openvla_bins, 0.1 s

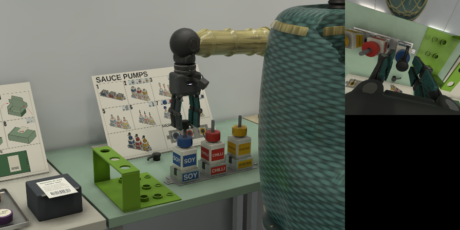R 38 18 1684, 1 96 28, -89 14 -44, 46. Camera 660, -1 -96 -27

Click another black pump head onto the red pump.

127 122 127 128 126 128 104
